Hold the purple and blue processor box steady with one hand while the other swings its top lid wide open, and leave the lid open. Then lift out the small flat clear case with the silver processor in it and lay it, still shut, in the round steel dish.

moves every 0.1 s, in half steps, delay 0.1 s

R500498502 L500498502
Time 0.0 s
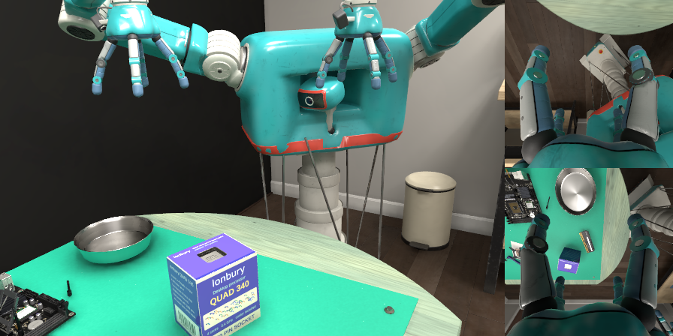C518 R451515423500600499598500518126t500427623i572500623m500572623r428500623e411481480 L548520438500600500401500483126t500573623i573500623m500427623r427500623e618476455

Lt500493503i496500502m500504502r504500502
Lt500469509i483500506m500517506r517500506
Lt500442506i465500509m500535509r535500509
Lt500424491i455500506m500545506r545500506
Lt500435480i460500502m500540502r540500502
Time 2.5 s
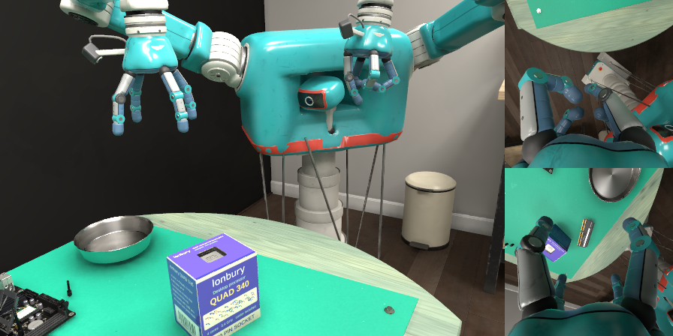C518 R462528404499600500566500575123t500431623i568500624m500568624r432500624e421474464 L548529431477596485403478506006t500500623i520500591m500481591r480500591e631485452

R537548432500424500500 L501566456454538539500
R537548430498424500500 L501566456450536537500
R539548431498426500500 L503566456448532535500
R537550432498426500500 L501566456444530533500
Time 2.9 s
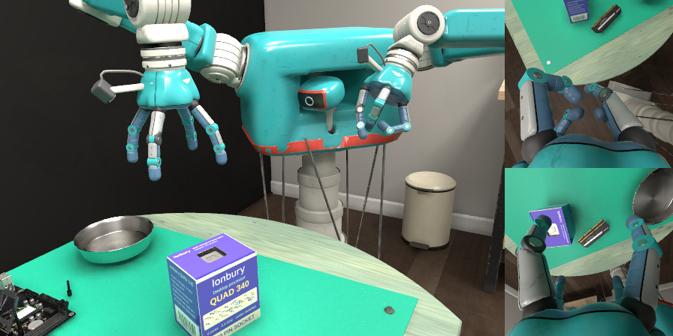C518 R470539388500600500516500599126t500430623i570500623m500570623r430500623e432476449 L547543420445577467419460543006t500500623i520500591m500481591r480500591e648505454

R535552434498426498500 L499566456442526531500
R531556444500428498500e551538449 L495568460440522531500
R525558456500434500500 L490568468440518529500
R516548470498448500500 L482568478438516527500e481662558
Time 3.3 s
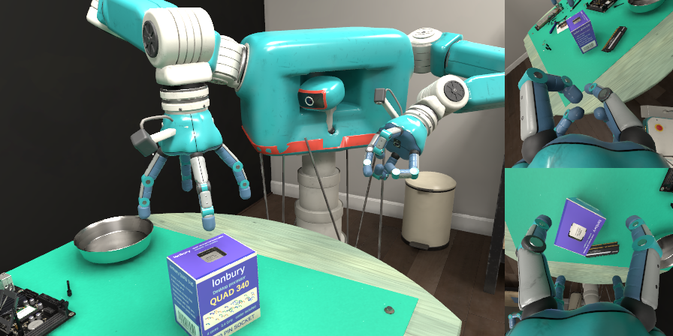C518 R478552374500600501462499593126t500430623i570500623m500570623r430500623e444484436 L547558410423544454439469573006t500500623i520500591m500481591r480500591e656531460

R508532484498466500500 L478568484438510527500e459662569
R502516494498482500500 L482558490448504523500e455622559
L488538494464502514500e462568536
R500498502 L492520498480502508500e476532516
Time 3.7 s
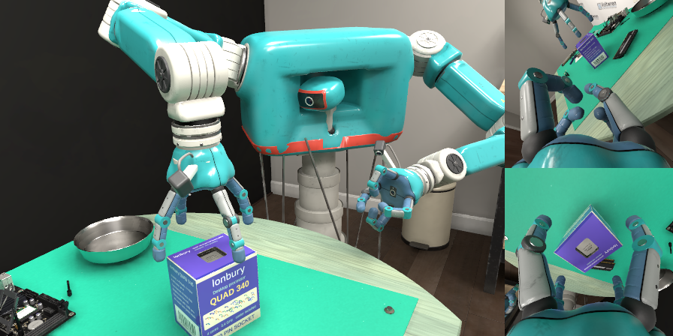C518 R481560369500600500438500578126t500430623i570500623m500570623r430500623e449490432 L543572406414507449449494586006t500500623i520500591m500481591r480500591e650561473

L496506498
hold
hold
hold
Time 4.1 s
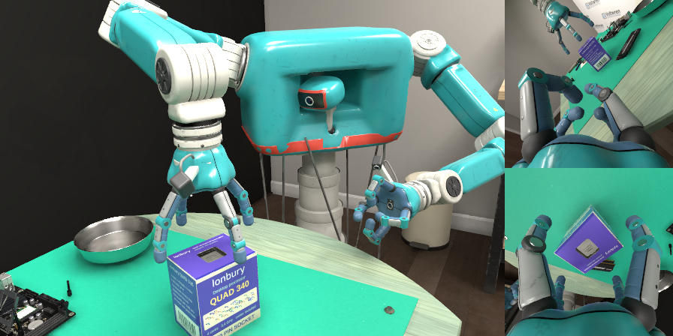C518 R481560369500600500438500578126t500430623i570500623m500570623r430500623e449490432 L542575405414500450450500586006t500500623i520500591m500481591r480500591e647565475

hold
L500496502
R500494502 L500494504
hold
R500494502
hold
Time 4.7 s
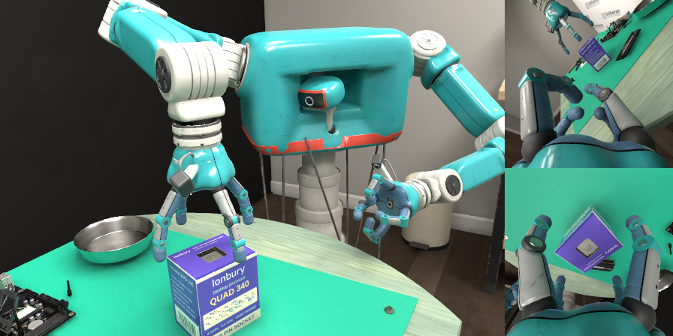C518 R481560369500600500438500578126t500430623i570500623m500570623r430500623e449489432 L542574405414500450450500586006t500500623i520500591m500481591r480500591e647565475

hold
Lt500496496m500508503
Lt500507501
Lt500517504m500496507
Lt500517503m500488509
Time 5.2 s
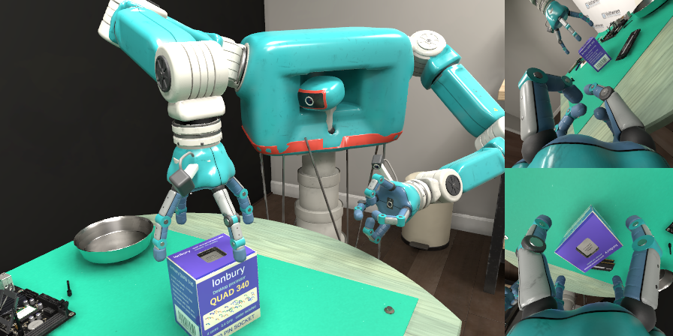C518 R481559369500600500438500578126t500430623i570500623m500570623r430500623e449489432 L542574405414500450450500586002t500502622i520500591m500487594r480500591e647565475

Lt500518502m500487509
Lt500520502m500490507
Lt500522501m500493506
Lt500523500m500495506
